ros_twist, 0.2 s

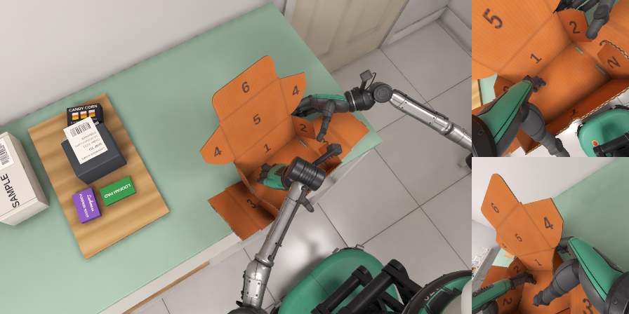R 597 -101 79, -17 96 -24, 95 10 -29, 96, tips 15 -15 121, 22 109 122, 3 109 124, -12 110 120, -28 106 101. L 482 35 36, -42 1 -91, -91 1 42, 96, tips 16 32 111, 21 -123 112, 4 -127 109, -13 -122 112, -28 -118 91. Base. Camera 393 317 962, 26 -24 -94, -63 -78 2

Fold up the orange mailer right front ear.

right_twist: {linear: {x: -0.109, y: -0.005, z: 0.015}, angular: {x: 0.13, y: -0.23, z: -0.05}}
right_gripper: {position: 0.096}
right_thumb: {thumb_x: 0.000, thumb_y: 0.000, thumb_z: 0.000}
right_index: {index_x: 0.000, index_y: 0.000, index_z: 0.000}
right_middle: {middle_x: 0.000, middle_y: 0.000, middle_z: 0.000}
right_ring: {ring_x: 0.000, ring_y: 0.000, ring_z: 0.000}
right_little: {little_x: 0.000, little_y: 0.000, little_z: 0.000}
left_twist: {linear: {x: 0.000, y: 0.000, z: 0.000}, angular: {x: 0.00, y: 0.00, z: 0.00}}
left_gripper: {position: 0.096}
left_thumb: {thumb_x: 0.000, thumb_y: 0.000, thumb_z: 0.000}
left_index: {index_x: 0.000, index_y: 0.000, index_z: 0.000}
left_middle: {middle_x: 0.000, middle_y: 0.000, middle_z: 0.000}
left_ring: {ring_x: 0.000, ring_y: 0.000, ring_z: 0.000}
left_little: {little_x: 0.000, little_y: 0.000, little_z: 0.000}
cmd_vel: {linear: {x: 0.000, y: 0.000}, angular: {z: 0.00}}
